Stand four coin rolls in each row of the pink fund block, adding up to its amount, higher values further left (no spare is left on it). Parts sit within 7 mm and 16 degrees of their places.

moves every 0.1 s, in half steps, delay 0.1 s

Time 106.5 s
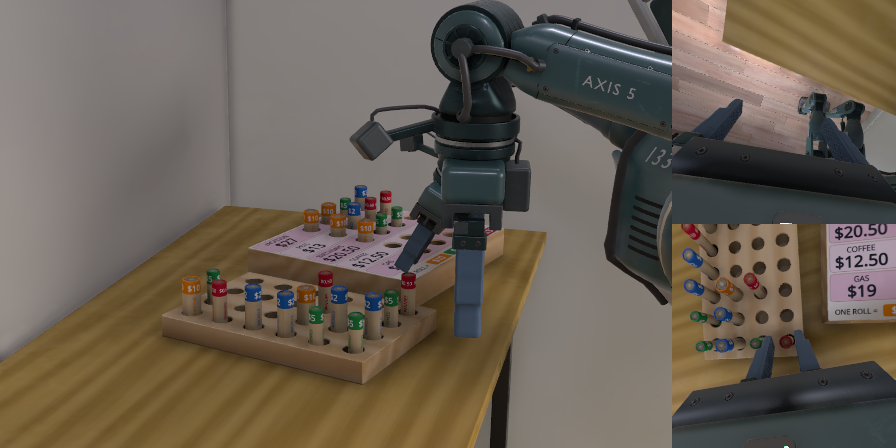C516 R524620608456588518538500592029e563558670 L527581464500600500514500599110e595545437

R500544500
R502542499
R500528500
R500514500
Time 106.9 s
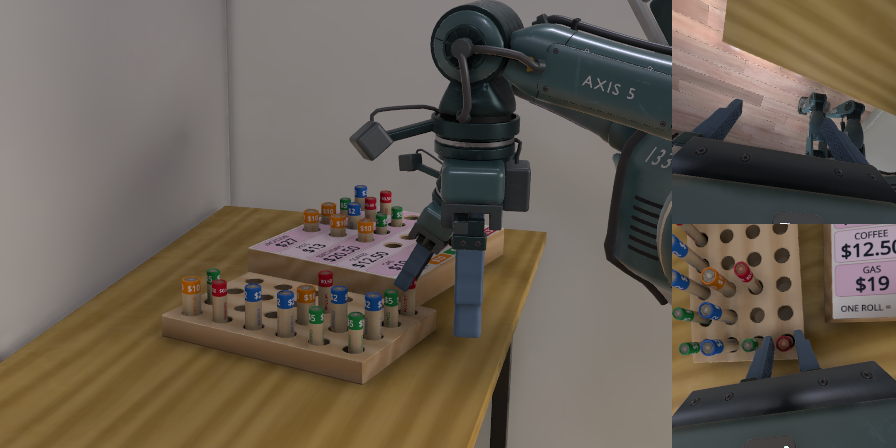C516 R524628608456588518538500592029e561562669 L527581464500600500514500599110e595545437

R500504500
hold
R501500502500500500471
hold
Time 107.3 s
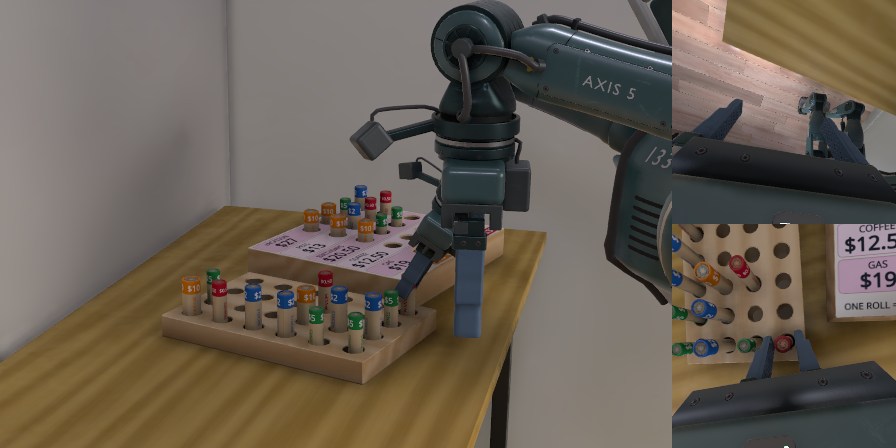C516 R524629608456588518538500592029e561562669 L527581464500600500514500599110e595545437

R500500500
hold
R500496500
R500480500
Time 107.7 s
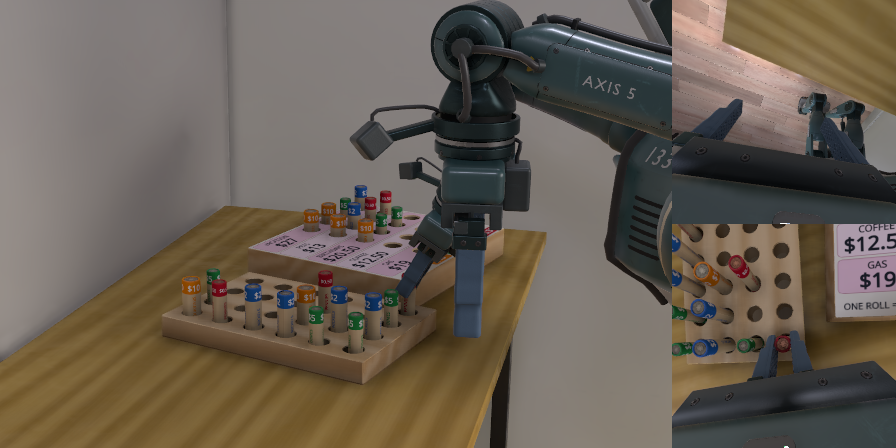C516 R524629608456588519538500592018e561562669 L527581464500600500514500599110e595545437

R498456501
R499432506e523462507
R499418516500502500500e534458515
R503422548500504500500e555472539
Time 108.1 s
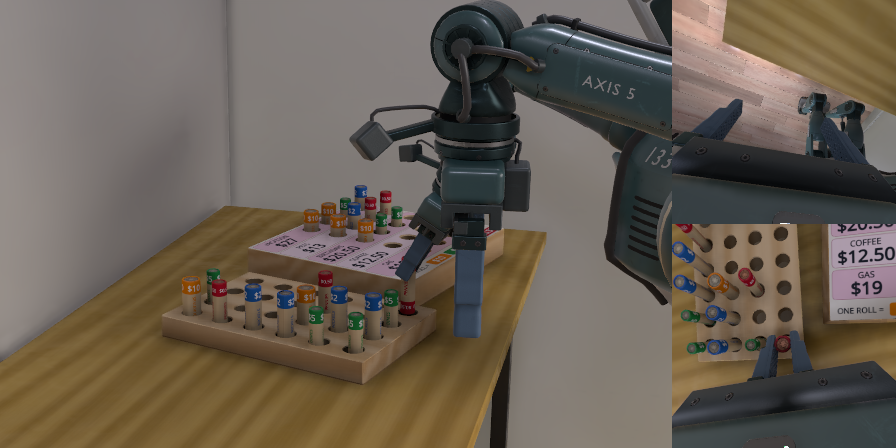C516 R524621609456588518538500592018e564558670 L527581464500600500514500599110e595545437

R506436581500506500500
R509456604500508500500
R509472611501510502500
R509484614501510502500
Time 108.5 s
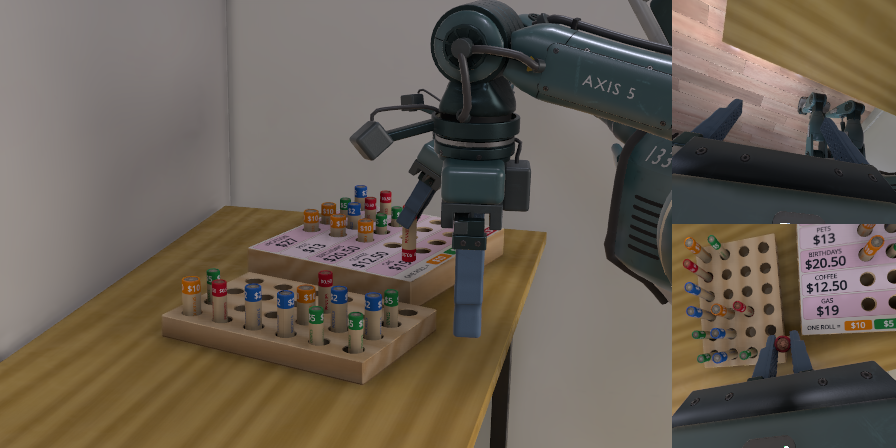C516 R525607626457588520542500591018e583558685 L527581464500600500514500599110e595545437

R508490617503510500500
R508494617502510499500
R509496614502510499500
R508498617500510500500
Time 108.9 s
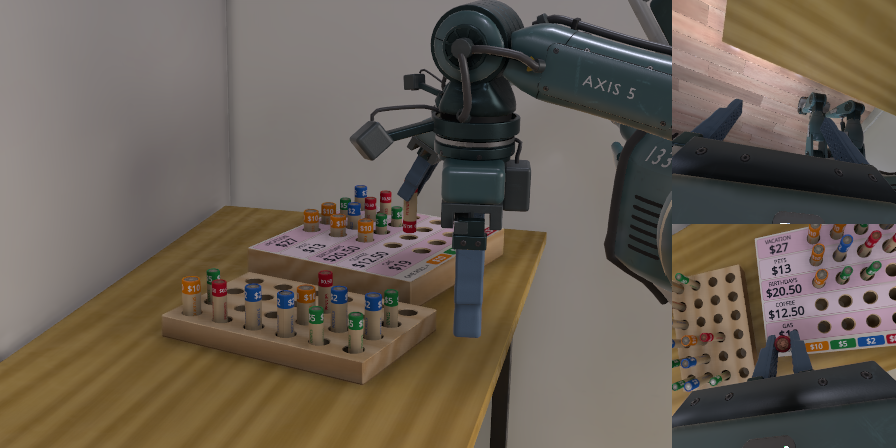C516 R527605650458588523548500587018e602568694 L527581464500600501514499599110e595545437

R511500617501510502500
R510500616501510502500
R510498616502510499500
R510498616502510499500
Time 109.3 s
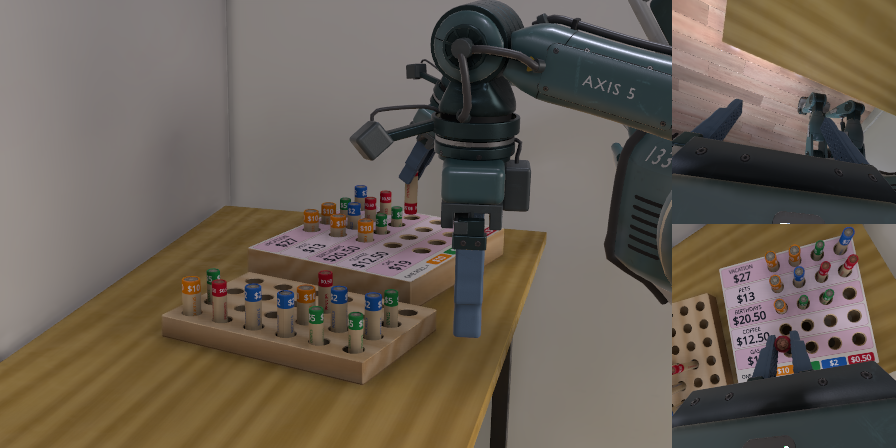C516 R529605674460588526554501584018e616576696 L527581464500600500514500599110e595545437

R510500616503508500500
R510504616501508502500
R509510611500510500500
R507522592500508500500
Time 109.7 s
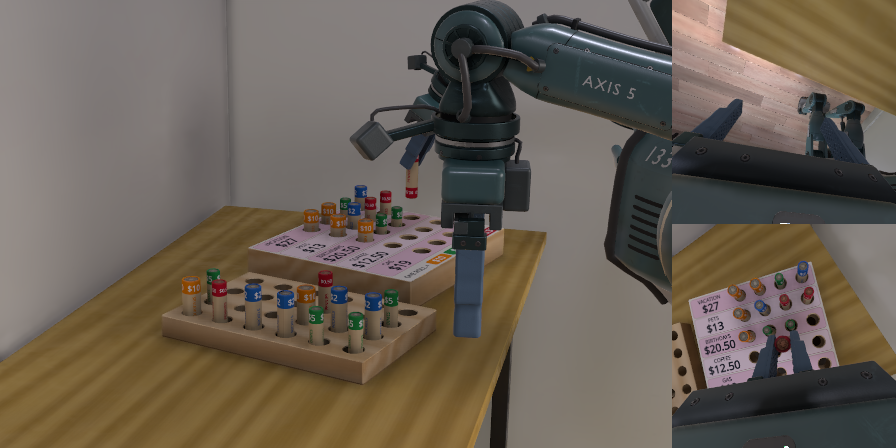C516 R531606699461588528559500580018e623580696 L527581464500600500514500599110e595545437

R506532568503506500500
R504536535
R501532512
R500518500
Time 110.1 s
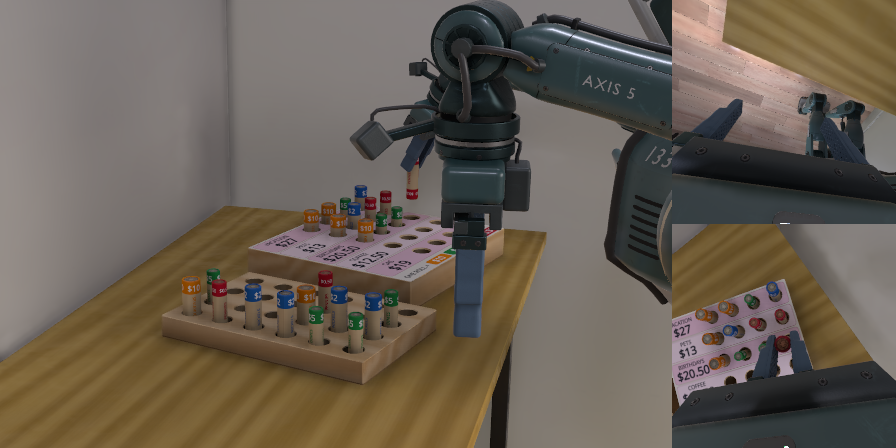C516 R532613711462588530562500578018e626582696 L527581464500600500514500599110e595545437

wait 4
R499500498
hold
R499500498
hold
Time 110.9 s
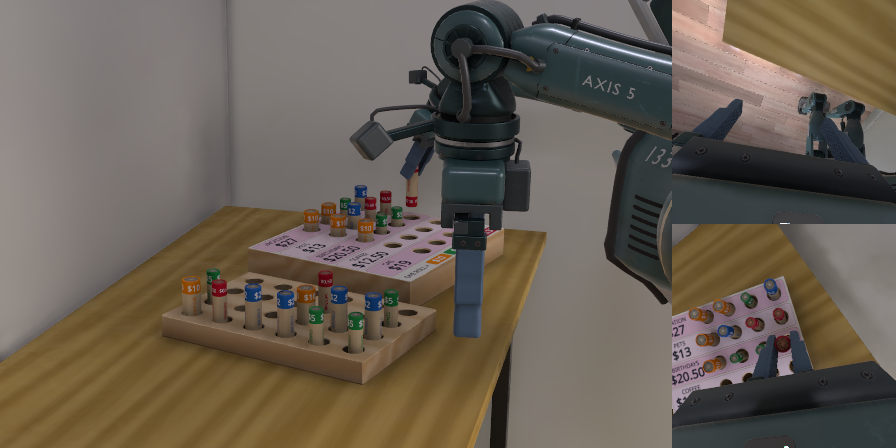C516 R532614711462588530562500578018e626582696 L527581464500600500514500599110e595545437

hold
hold
R501514502
R501530502
R501538502
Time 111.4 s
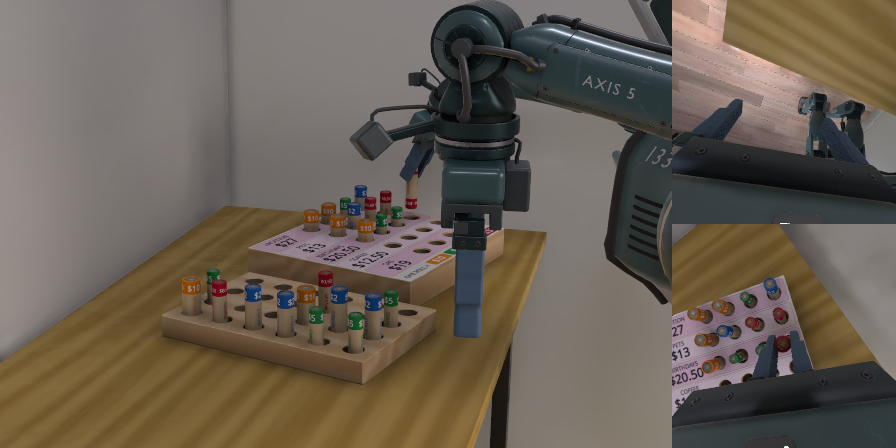C516 R532617711462588530562500578018e627582696 L527581464500600500514500599110e595545437

R500536500
R502540499
R502546499
R500540500
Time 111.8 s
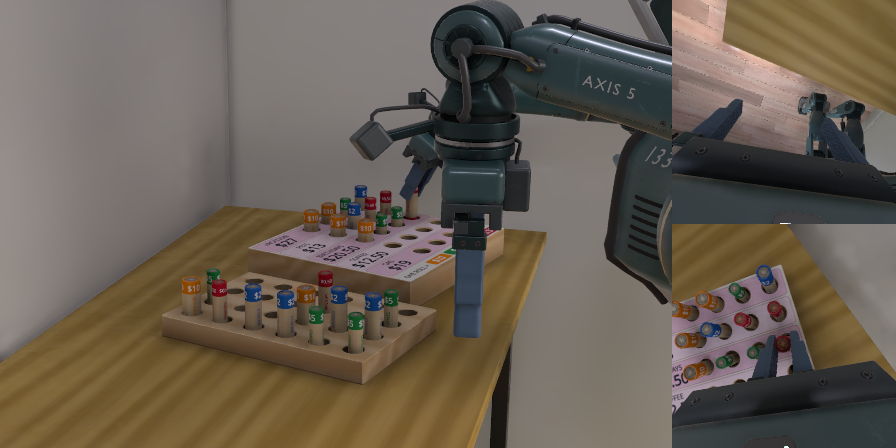C516 R532626711462588531562500578018e628583696 L527581464500600500514500599110e595545437

R500526500
R500512500
hold
hold
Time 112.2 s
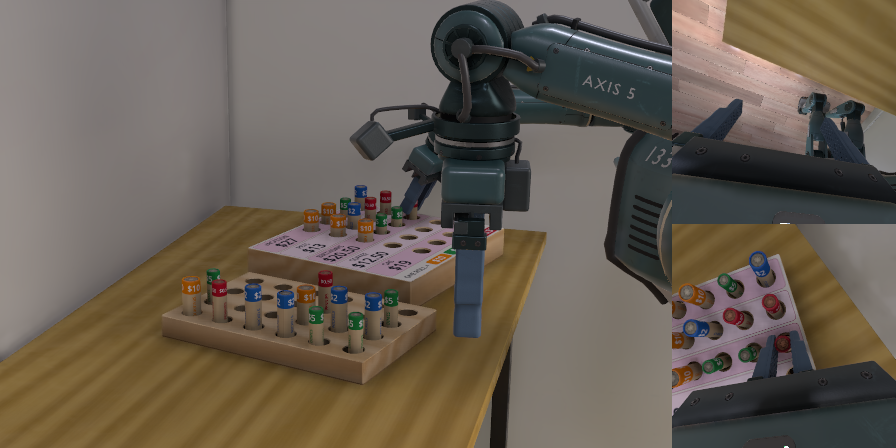C516 R532630711462588531563500578018e628583696 L527581464500600500514500599110e595545437

hold
R500502500499500498512
hold
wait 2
R500496500
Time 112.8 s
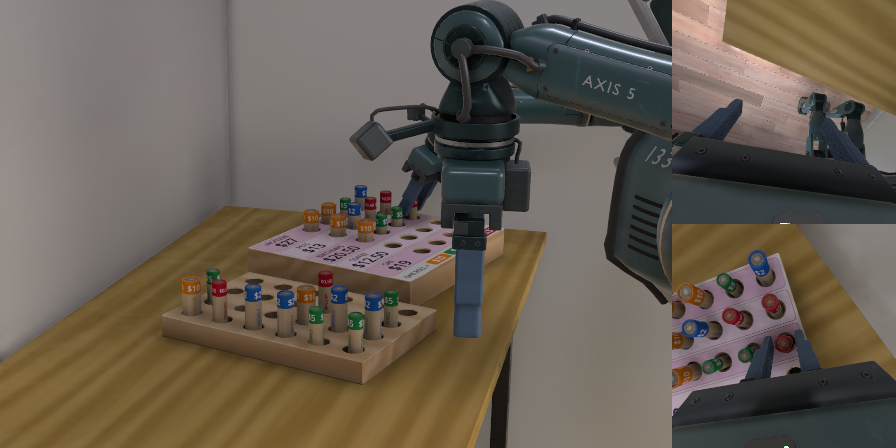C516 R532630711463588530563500578030e627583696 L527581464500600500514500599110e595545437

R500480500
R500458497
R497440482
R495434464500498500500
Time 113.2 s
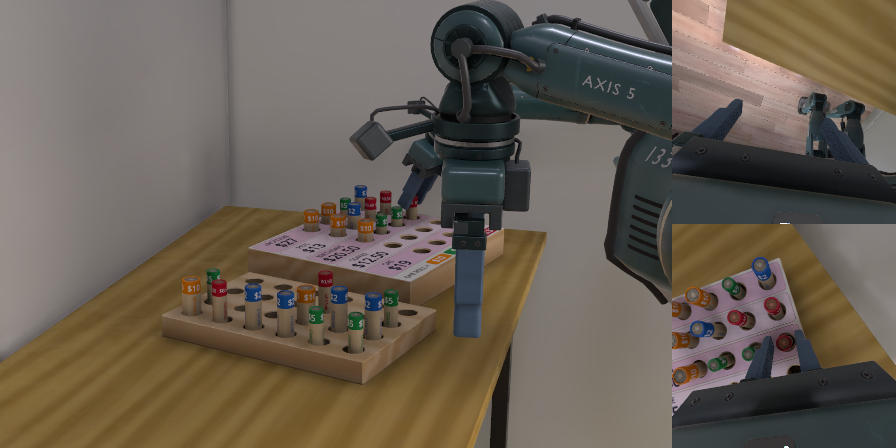C516 R532624710463588530563500578030e627582696 L527581464500600500514500599110e595545437

R490442434500494500500
R488456411500492500500
R486472395500492500500
R485482391498494501500
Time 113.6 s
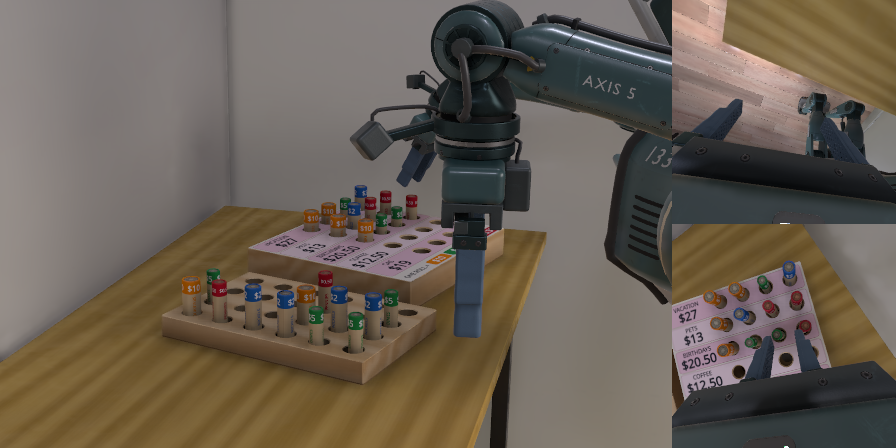C516 R531614698462588529560500580030e624581696 L527581464500600500514500599110e595545437

R487490390498492501500
R487494390500492500500e448476497
R484498389499492498500e436470496
R484498389499492498500e431466492
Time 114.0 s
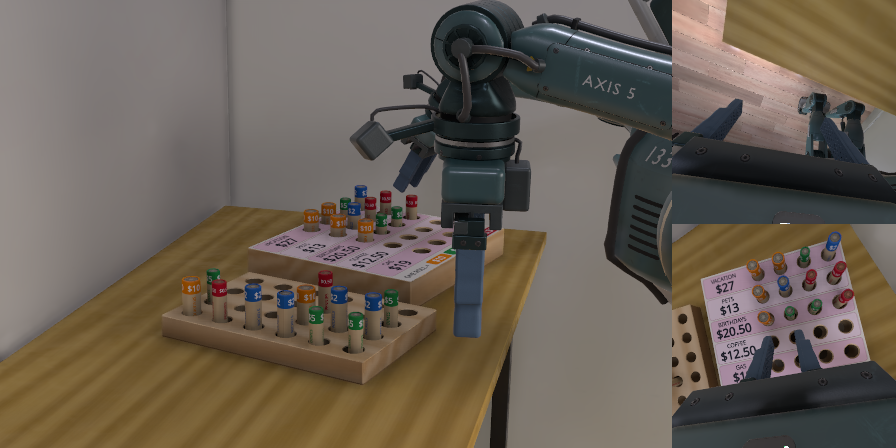C516 R527611672460588527555500584030e610575696 L527581464500600500514500599110e595545437

R485502388497492500500
R487500390498492501500
R487500390500492500500
R485500391500492500500
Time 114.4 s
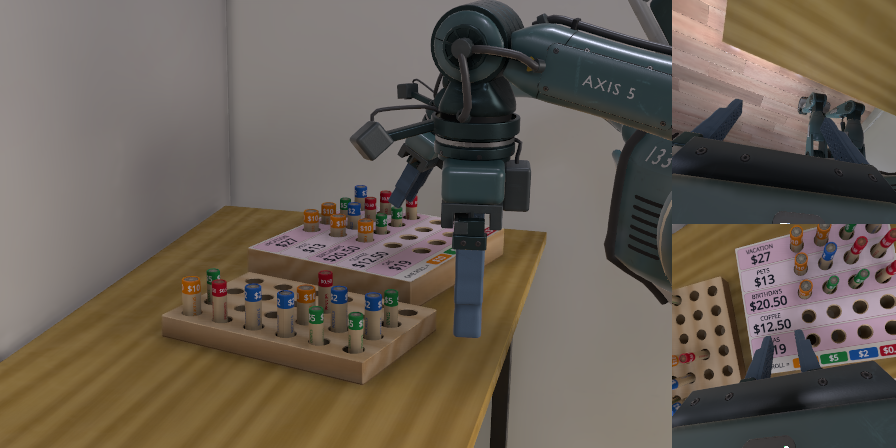C516 R524611649458588524550500587030e593568691 L527581464500600500514500599110e595545437

R485500391497492500500
R487502390497492500500e412468446
R487500390500492500500e412466436
R485500391500492500500e414472430
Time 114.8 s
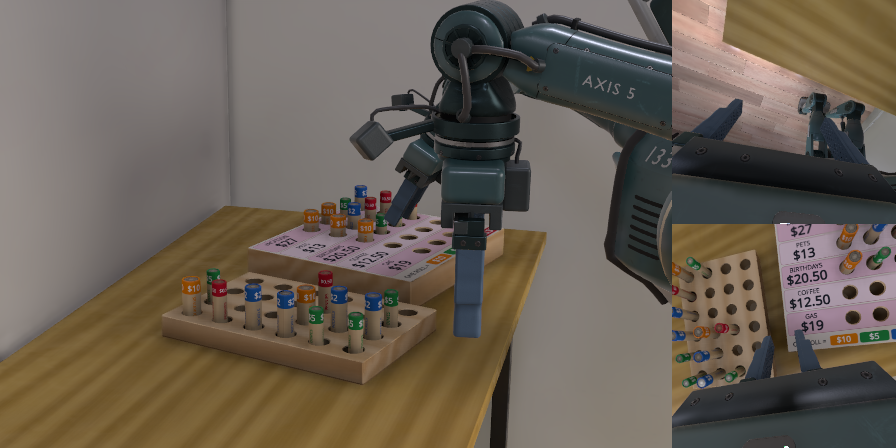C516 R521611626457588522545500589030e573562680 L527581464500600500514500599110e595545437

R486506392500492500500e420482428
R486514395498492501500e427488420
R490524410498492501500
R493534435
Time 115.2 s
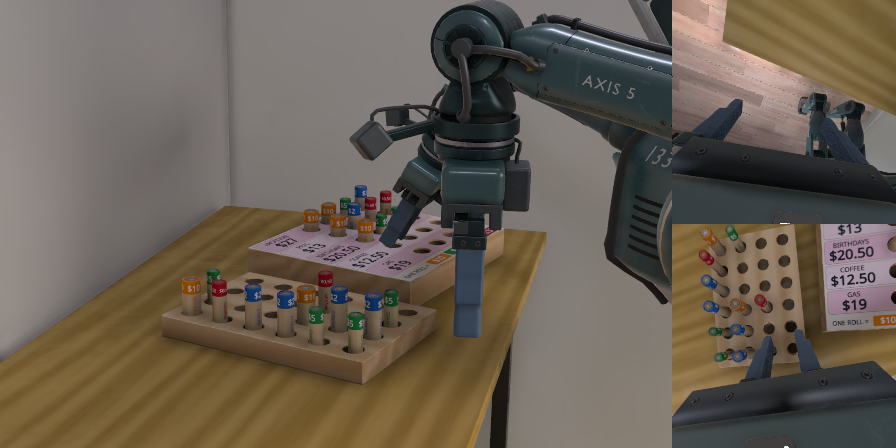C516 R519612606456588520541500591030e561559668 L527581464500600500514500599110e595545437

R496536468499498498500
R499530488
R499518498
hold
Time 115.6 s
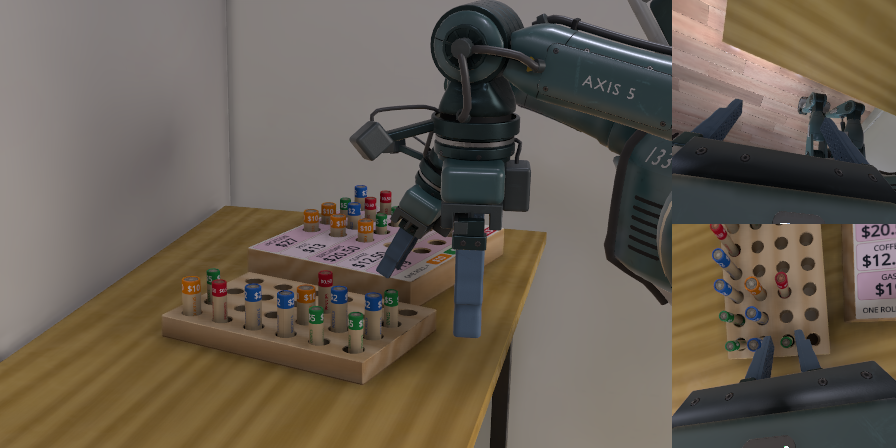C516 R517619597456588519539500592030e554562660 L527581464500600500514500599110e595545437

hold
R501500502
R500504500
R500520500
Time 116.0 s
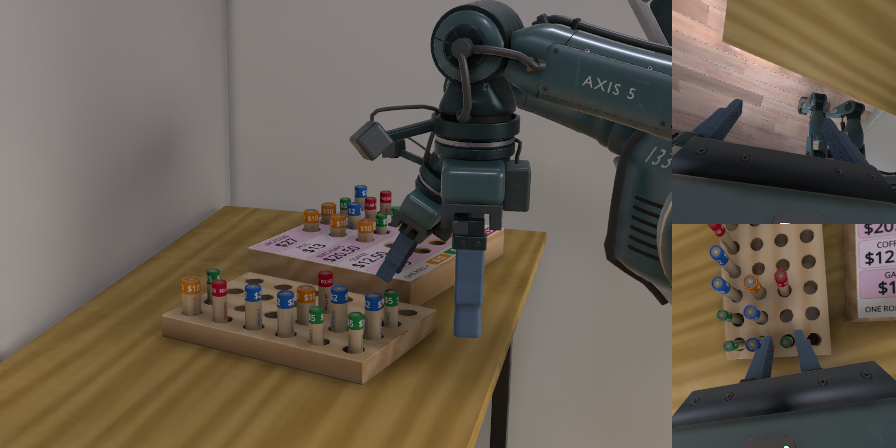C516 R517620597456588519539500592030e554562660 L527581464500600500514500599110e595545437

R499536498
R500546497
R500546497
R500532500
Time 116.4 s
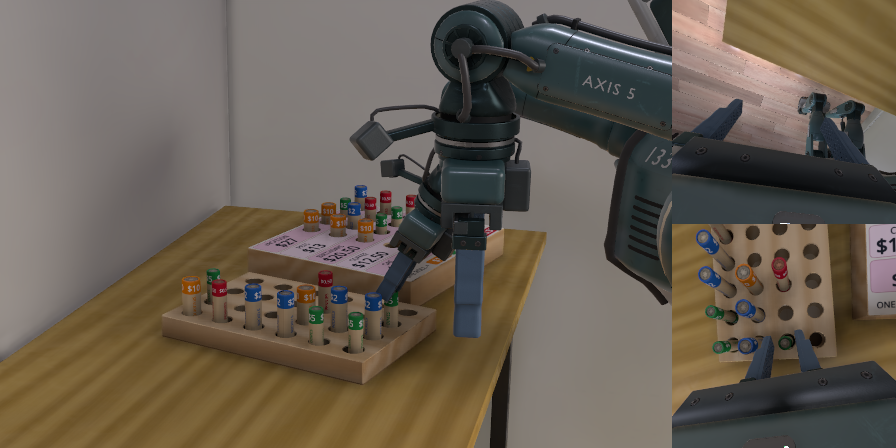C516 R517627597456588519539500592030e553565660 L527581464500600500514500599110e595545437

R501518502
hold
R500502500
hold
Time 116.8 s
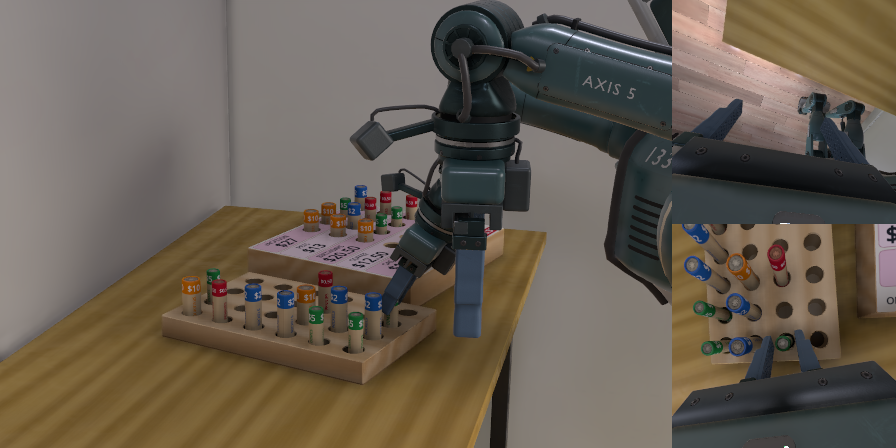C516 R517631597456588519539500592030e552568659 L527581464500600500514500599110e595545437

R500500500500498500470
hold
hold
hold
hold
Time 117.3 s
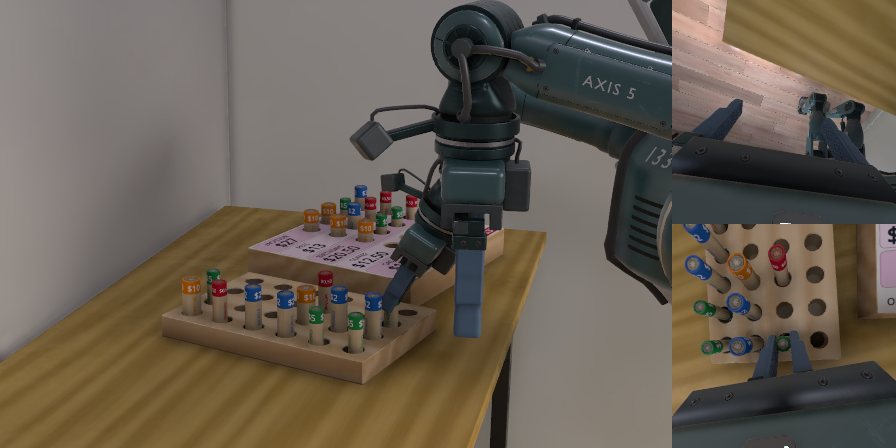C516 R517631597456588518538500592017e552568660 L527581464500600500514500599110e595545437

hold
R500488500
R500468500
R500446503
R499426506500502500500
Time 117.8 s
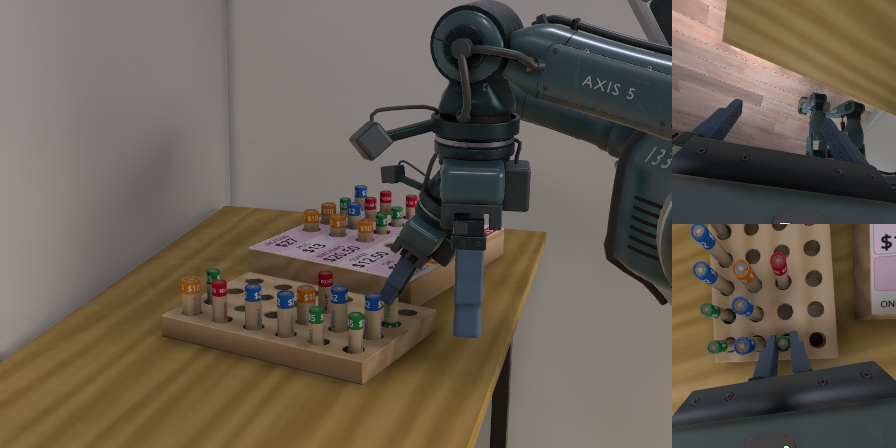C516 R517626597456588518538500592017e553567660 L527581464500600500514500599110e595545437

R501420527500504500500e529456525
R503428560500506500500
R505446589501510502500
R506464604501512502500
